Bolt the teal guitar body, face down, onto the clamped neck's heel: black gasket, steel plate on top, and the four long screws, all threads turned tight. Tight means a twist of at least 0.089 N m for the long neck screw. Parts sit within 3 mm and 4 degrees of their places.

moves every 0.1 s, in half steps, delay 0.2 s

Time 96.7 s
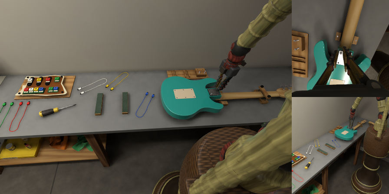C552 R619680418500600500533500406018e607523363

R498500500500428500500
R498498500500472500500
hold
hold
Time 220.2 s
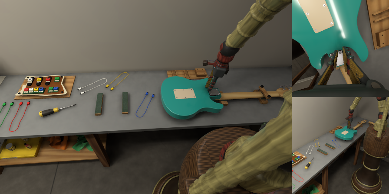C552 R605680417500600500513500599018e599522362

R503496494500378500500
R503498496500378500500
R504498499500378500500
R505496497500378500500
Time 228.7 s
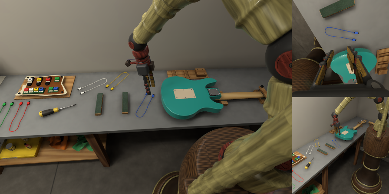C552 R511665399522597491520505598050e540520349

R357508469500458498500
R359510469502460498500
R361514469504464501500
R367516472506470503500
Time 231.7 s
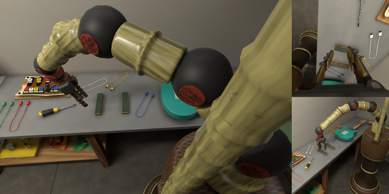C552 R419674382524597511461500592050e482548333

B499550501
B499550501
B499548500
B499546500
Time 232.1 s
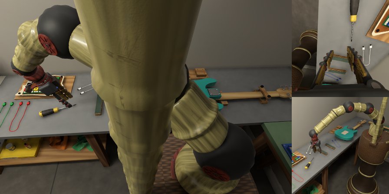C552 R399674381524597511461500592050e462548331

B499544501
B499540501
B499536500
B500530500
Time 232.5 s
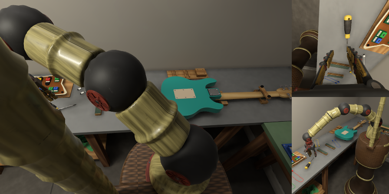C552 R381674379524597511460500592050e442547329

B500525501
B500518501
B499512500
R505494497
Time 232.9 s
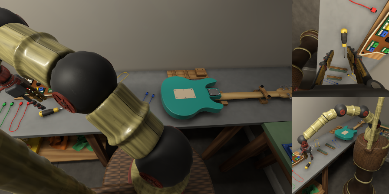C552 R367674377524596511460500592050e429547328

hold
hold
hold
hold
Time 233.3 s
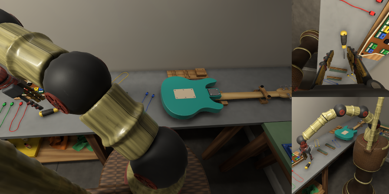C552 R365673377524596511460500592050e426547327

hold
hold
hold
hold
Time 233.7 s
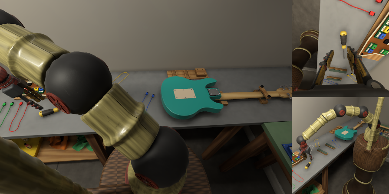C552 R365674377524597511460500592050e426547327

R500514502
R495536505500498500497
R492558509
R487566512500498502496
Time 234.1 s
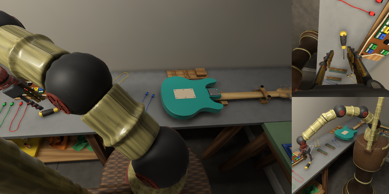C552 R365676377524597511460500592050e425548328

R490566510
R494558509502498502500
R499544504
R502536500
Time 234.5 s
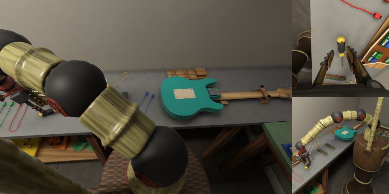C552 R362690380524597510459501591046e422561331

R500528498
R502524498
R502512498
hold
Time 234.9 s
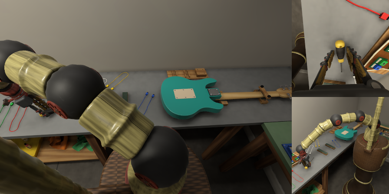C552 R361699380524597511459500591046e420569332

hold
R503494496500500500460
R503496496500500500460
R502496498500500500460
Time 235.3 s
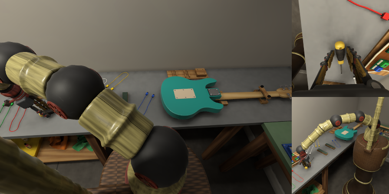C552 R361700381523597511459500591046e420570332

R502496498
R502496498500500500460
R502496498500500500462
hold
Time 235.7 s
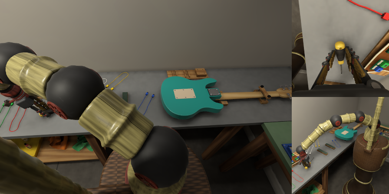C552 R361700380524597511459500591034e420570332

hold
hold
hold
hold
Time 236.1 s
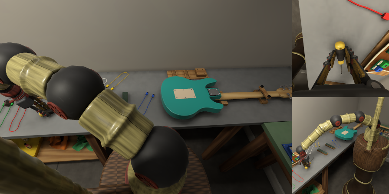C552 R361700380524597511459500591033e420571332

hold
R502488498
R504478499
R510468500
R519462498
R531452498501500496500
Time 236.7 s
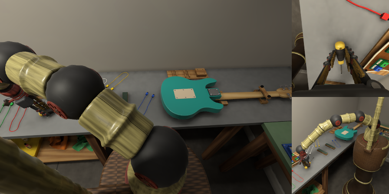C552 R361699381523597511459500591032e420569332

R544446494499496494500
R565450480497484485500
R586460466494470476500
R607474452492458468500
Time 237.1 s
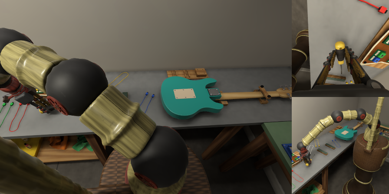C552 R367690380525596511458501591032e423559331

R623482447489450461500
R631490447486446456500
R633490449484446456500
R637486456482448458500
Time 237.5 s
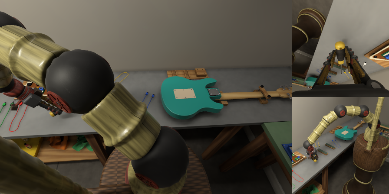C552 R388684372540590516435516575032e427548326

R642478463480450457500
R644470472478450455500
R645464476476452455500
R644458484476454456500
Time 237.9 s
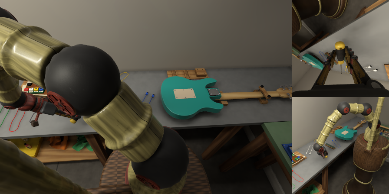C552 R417682363558578524421545542032e430541320

R642450492474456458500
R639444499471458460500
R638440505469460459500
R636434513469462461500
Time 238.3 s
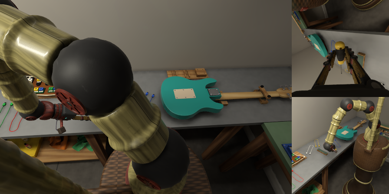C552 R447674360569564534431572505032e436534318

R633430518469464463500
R630428524466466465500
R629430528466468467500
R628432534465470469500
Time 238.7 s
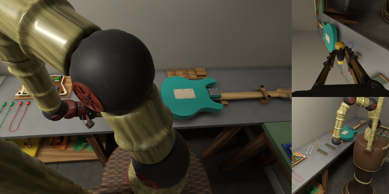C552 R475661363574554541455584470032e447523320

R629432538465472471500
R628434542465474473500
R628440544467474473500
R629444548467476473500
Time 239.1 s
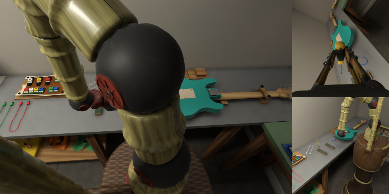C552 R502648370575549544483579441032e466512325

R629448550467476471500
R628452556465474469500
R627456560466472467500
R628462564464468464500
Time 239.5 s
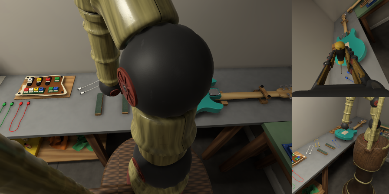C552 R529636380576546545509562422032e488503329

R625468568461466460500
R619478567462466458500
R613488565463468460500
R618500554470478467500
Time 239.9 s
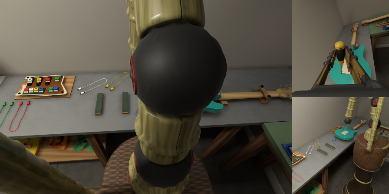C552 R556629394576540551540533414032e507500333

R627510540478492475500
R624520521491506484500
R613522506499516494500
R590524500502518498500
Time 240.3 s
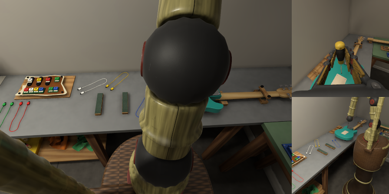C552 R581629406577534554557502418032e524505341

R569520500502514498500
R549516500502510498500
R533512500502506498500
R515516499
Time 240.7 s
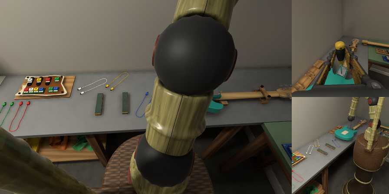C552 R602634407583531545548500412032e535513347

R502522498
R498526498
R498524500
hold
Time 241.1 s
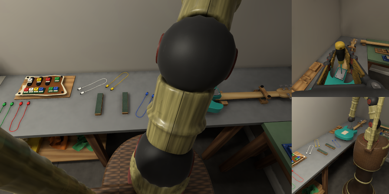C552 R606639407585531543545500411032e538517351

R496502497
hold
hold
hold
